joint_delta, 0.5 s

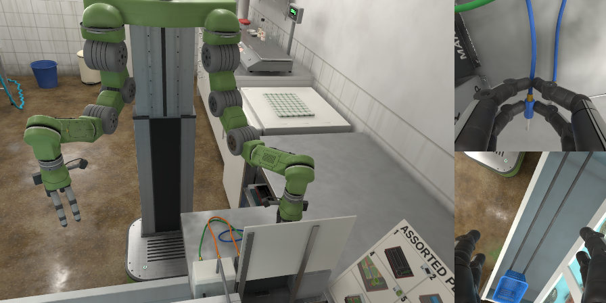R joints 20 -24 86 55 105 164 59, 443 -328 981, -1 0 -100, 90 44 0, 126, tips 18 -74 147, 18 74 147, -18 74 147, -18 -74 147. L joints 16 23 27 62 122 144 93, 577 342 912, 1 1 -100, -97 24 0, 0, tips 19 9 145, 18 -6 145, -18 -12 146, -18 11 146. Torso joints 735. Base. Camera 1242 -55 1694, -80 22 -55, 21 97 8

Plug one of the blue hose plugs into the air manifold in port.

Ri500500500m500500500r500500500 L477459557483510486215500t500467477i500544462m500548462r500452460 B500500500
